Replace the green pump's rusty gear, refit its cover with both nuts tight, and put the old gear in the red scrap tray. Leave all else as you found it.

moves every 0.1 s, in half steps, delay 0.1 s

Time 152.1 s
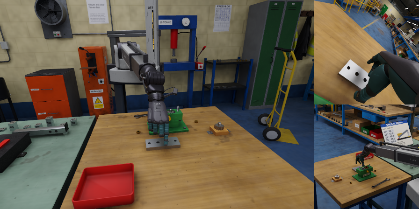C520 R505590396500600500513500401065t515492622i517602619m505541595r491532578l482532570e489537446

Rm501497494
hold
R498494500t501504500i500497501m500498496
R498488500500498500500t500507500i499494502
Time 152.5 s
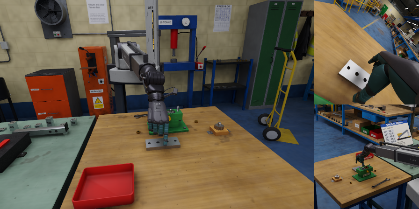C520 R505590396500600500513500401065t515490622i516603619m507537588r491532578l482532570e489537446

R499476506500492502500t500510500i499491503
R499462514500486502500t500510499i500490502
R497448530499476504500t500509497i500490497
R499438549498464508500t500511489i500490491
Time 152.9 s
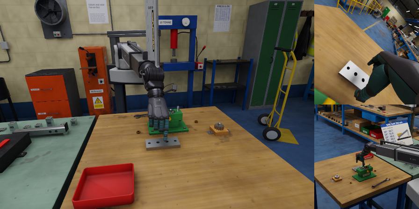C520 R505584398499600500521500402047t515502622i515592621m506536587r491532578l482532570e487531449

R501436568497452512500t500510487i500490486
R502442582495444511500t501510488i501490487
R502454591493444511500t501509492i502490492
R501468595494450509500t502509495i502490497
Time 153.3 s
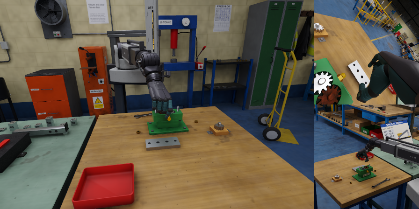C520 R505571413491599494554500416027t516515608i516579607m506536587r491532578l482532570e482520464

R502484582496460507500t501510497
R499502559497474503500t501508499i501495500
R499510533500486502500t500504499i500495499
R499512514502494500500
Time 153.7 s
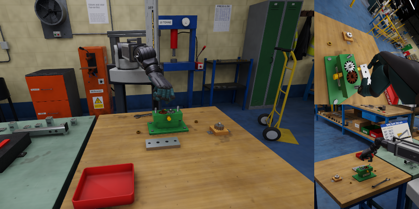C520 R506569429489598487574499432012t517526604i518570606m506536587r491532578l482532570e480520475

R497510503t500501500i500497500
R496506499t500502500
R498504498t500499500i500499500
R498504498t500502499i501496498m500499498r500499498l501500499
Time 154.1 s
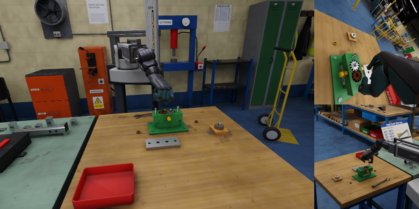C520 R506571430489599487575500434008t517528604i518567605m506536587r491532578l482532570e480521475

Rt501500500i500500499m500500499r500499500l500500501
Rt500502500i500499500l500500501
R498500500i499502501m500501501
hold
Ri500501500r500500499
hold
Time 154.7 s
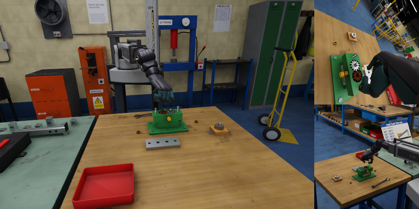C520 R506571430489599488575500434007t517530604i518566605m506537587r491531578l482532571e480521475

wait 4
R497508497t500503500i500497500
R497520497t500501500i500499500
R497532497t501506498i501494498m500499498r500500497l501500498
R498538500498498500500t500501500i500498500m500500501r500500499l501501500
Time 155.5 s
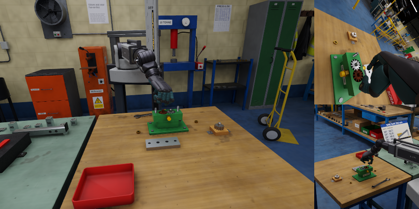C520 R506574430489599488575500434005t517531604i518565605m506537587r491531578l482532570e479524475

R498532500t500502499i500497499m500499500
R498522500500500500500t501507497i502492496m500499497r500499497l501500498
R497514497t500500501i500499500m500501500r500500501l500500501
R497508497i500502502m500501501r500500501
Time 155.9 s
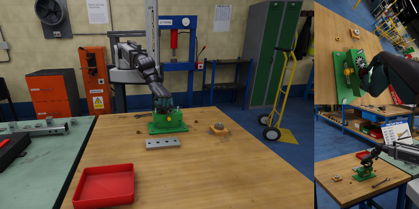C520 R506580430489599487575500434000t518536602i519559603m506535585r492531577l482532568e479529475

R498506500i499504502
Ri499502501
hold
hold
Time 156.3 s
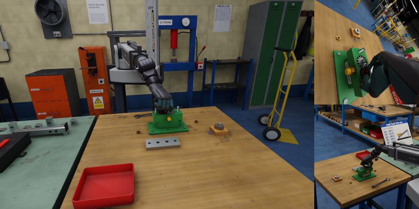C520 R506581430489599487575500434001t518534604i518562605m506536586r491531578l482532570e479529475

Rt500503500i500497499
Rt500505500i501495499
hold
Rt500501500i500499500
Rt500502498i500497498m500499499r500500498l501500499
Rt501505496i501494496m500498496r500499496l501499497
Rt501507495i502491495l502499496
Rm500498496r500499496l502499496
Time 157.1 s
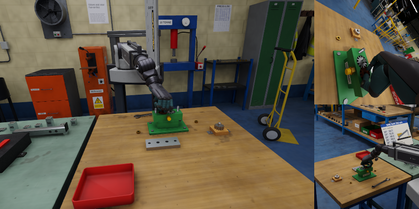C520 R506581430489599487575500434000t518537603i519559604m506535584r492531576l482532568e479529475

Rt501508496m500498496r500499496l502500496
Rt501509496m500498496r500499496l501499496
Rm500499496r500499496l501499496
Ri501492495m500499496r500499496l501499496
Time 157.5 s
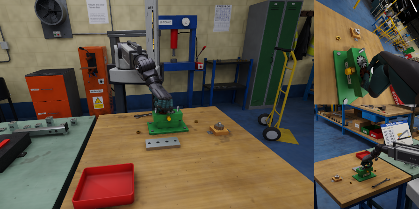C520 R506581429489599487575500434000t518537604i519559604m507533579r492529572l484530563e479529475

Rm500499496r500499496
Rm500499496r500499496
R497496497m500499496r500499496l500501499
R497492497
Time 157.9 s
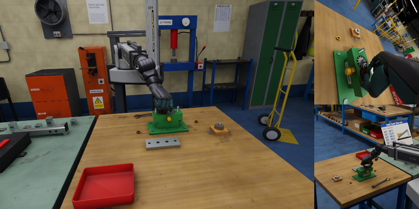C520 R506581430489599487575500434000t518537604i519559604m507532575r492528568l484530559e479529475

R498484500m500500497r500500497l500501499
R498472500
R498456500
R494440490498500502500m500501498r500500497
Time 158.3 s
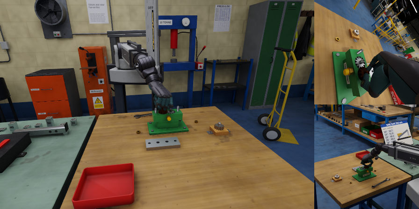C520 R506577429489598487575500434000t518537604i519559604m507532571r492528566l483531557e479524475

R487430475495500503500
R476434452492498506500
R464448430492498508500
R458464415490498510500
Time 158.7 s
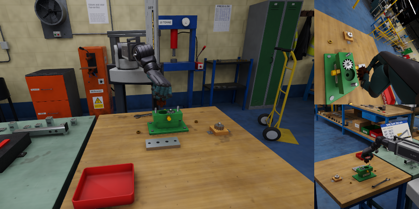C520 R502563422485597483576500435000t518537604i519559604m507532570r492528565l483531557e477514468

R455478408487498511500
R455492408485496513500
R455502408483496513500
R454508406483498513500
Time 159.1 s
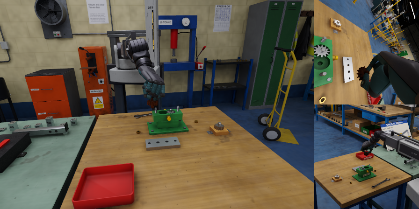C520 R493559402477594473577500436000t518537604i519559604m507532570r492528565l483531557e473513453

R453512407483498513500
R455516408480496514500
R455520410480496514500
R455526410480496514500
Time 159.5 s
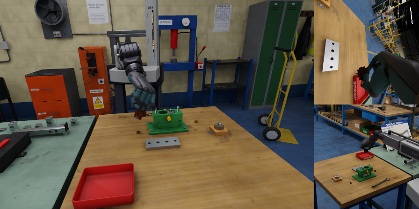C520 R483561382469587461579500438000t518537604i519559604m507532570r492528565l483531557e469518439

R455528410480496514500
R456532412483498513500
R456534412483498511500
R456538412483496511500
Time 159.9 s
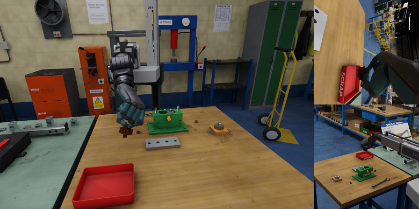C520 R473567362462578450580500440000t518537604i519559604m507532570r492528565l483531557e463527424

R456540412485496511500
R459544419488498510500
R466546431488498506500
R474540451491498504500
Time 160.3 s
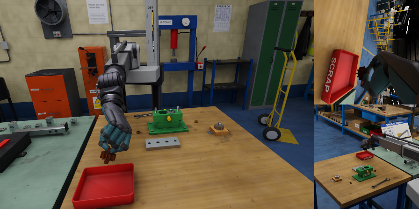C520 R464576343458570442581500441000t518537604i519559604m507532570r492528565l483531557e458538410

R485528476
R494518492498500502500
R498514500
R500508500
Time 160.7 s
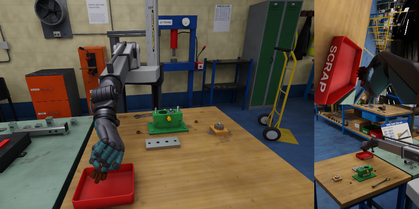C520 R461582338457567440581500442000t518537604i519559604m507532570r492528565l483531557e457543407

R500504500
R500502502
hold
hold
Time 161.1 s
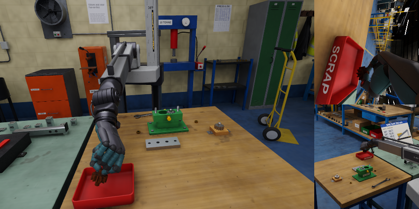C520 R461583338457567440581500442000t518537604i519559604m507532570r492528565l483531557e457544407

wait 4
R498498502
hold
hold
hold
R498508500
R498520500
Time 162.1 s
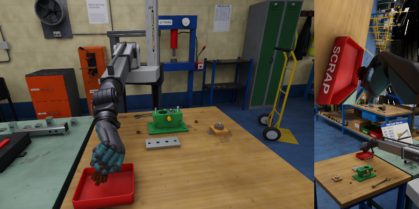C520 R461583338457567440581500442000t518537604i519559604m507532570r492528565l483531557e457544407

R498532502
R500538502
R500534502
R498522500
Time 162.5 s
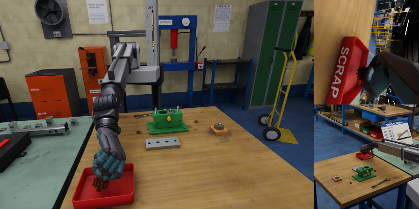C520 R461591338457567440581500442000t518537604i519559604m507532570r492528565l483531557e457551407

R498512500
R498506502
R498504502
hold
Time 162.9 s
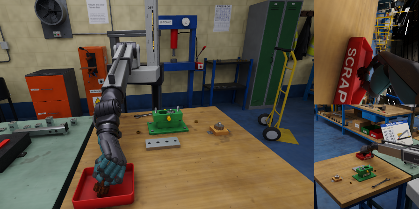C520 R461593338457567440581500442000t518537604i519558603m507532570r492528565l483531557e457553407

hold
R498502500t501507496i501494497
Rt500502499i500498499r500500499l501500500
Rt500499500i500501500r500500501l500501500
Rr499500500l500500501
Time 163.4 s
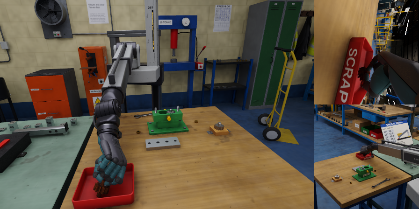C520 R462593338457567440581500442000t518537604i519559604m507532570r492528565l484531557e457553407

Rt500499500r500500499l500500501
Rt500498500i500501500r500500499
Rt500496500i499503501
Rt500492501i499507501m500500504r500500503l500500502
Rt500494501i499508502m500501507l500499506
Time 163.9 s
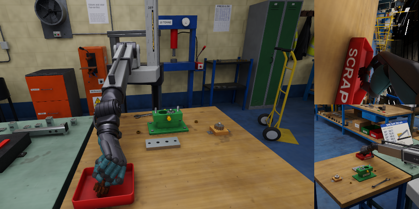C520 R462594338457567440581500442000t518533604i518562604m507532570r492528565l483531557e457553407

Rt500497500i499507501m500502512r499502507l499500507
Ri499504501m500502507l500500507
R498494500m500501504r499501504l500502508
R498486500t500502499i500498499m499502506r500502505l500502507
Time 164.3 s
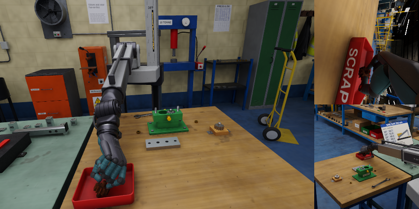C520 R461594338457567440581500442008t518529604i517570605m507534580r492530573l482531565e457552407

R498472500t500506498i501493498m500501503r500501501l500501502
R498464500t501509497i502490496m500499497r500499496l501500497
R500472502t500498501i500499501m500501503r500500501l500501502
R505484505m500501503l500501502
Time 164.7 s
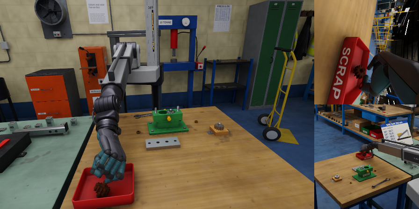C520 R461588338457567440581500442000t518535602i519562603m507534581r492530574l482532566e457547407

R523488517500500498500i499504502
R544486532503500497500m500501502l500500502
R563484549507498495500
R575486558510498494500
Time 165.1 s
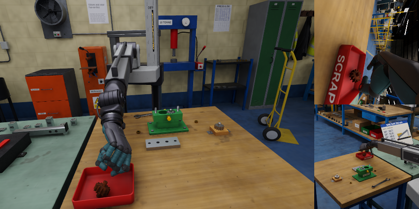C520 R469585343458569441581500442007t518529604i518566605m507536586r492531578l482532570e464544413

R579488561510498492500
R581490561512496490500
R581490559514496491500
R579492559514498491500
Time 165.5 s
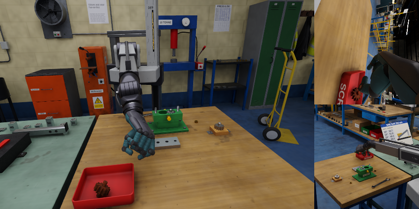C520 R487583357464576446583500444007t518529604i518566605m507536586r492531578l482532570e477539423

R581492559514498491500
R581492561515496489500
R579494561515496489500
R579494559517496489500
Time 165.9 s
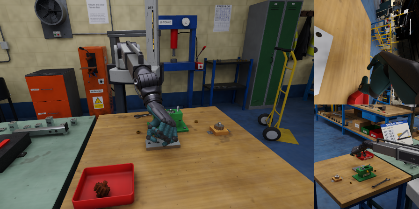C520 R505582371470583453584500446008t518529604i518566605m507536586r492531578l482532570e489535431

R581494559517496489500
R581496559517496489500
R581496561517496489500
R579496559517496489500
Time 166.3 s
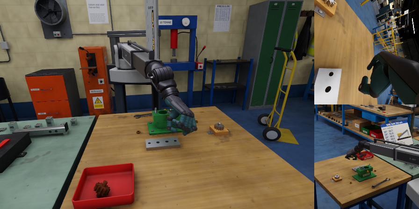C520 R523581384477590463585500448008t518529604i518566605m507536586r492531578l482532570e501532438

R579496559517496489500
R581496559514496491500
R581498559514496491500
R581498561514496491500
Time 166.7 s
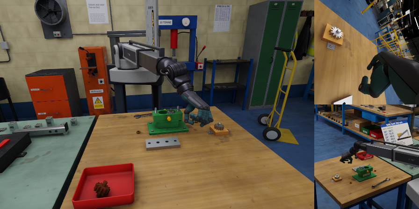C520 R542580398485595473587500450008t518529604i518566605m507536586r492531578l482532570e513530445

R581500561512498492500
R579502559512498492500
R572504553510498494500
R560504544507498495500
